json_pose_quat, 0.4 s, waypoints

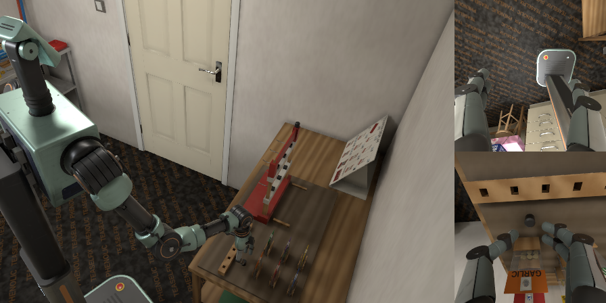R 479 -451 69, 5 -16 -99, 95 30 0, 38, tips 0 -28 145, 12 27 146, -12 27 146. L 243 255 185, 0 4 -100, -5 -100 -4, 126, tips 0 75 145, 12 -74 147, -12 -74 147. Base. Camera -169 -917 1329, 55 51 -66, 71 -70 5
{"right": {"position": [0.479, -0.451, 0.069], "rotation": [0.068, 0.587, 0.805, -0.052], "gripper": 0.038, "thumb": [0.000, -0.028, 0.145], "index": [0.012, 0.027, 0.146], "middle": [-0.012, 0.027, 0.146]}, "left": {"position": [0.243, 0.255, 0.185], "rotation": [0.022, -0.999, 0.024, 0.001], "gripper": 0.126, "thumb": [0.000, 0.075, 0.145], "index": [0.012, -0.074, 0.147], "middle": [-0.012, -0.074, 0.147]}, "base": [0.000, 0.000, 0.000]}

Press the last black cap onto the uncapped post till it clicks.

{"right": {"position": [0.478, -0.451, 0.031], "rotation": [0.072, 0.584, 0.807, -0.052], "gripper": 0.037, "thumb": [0.000, -0.027, 0.145]}}
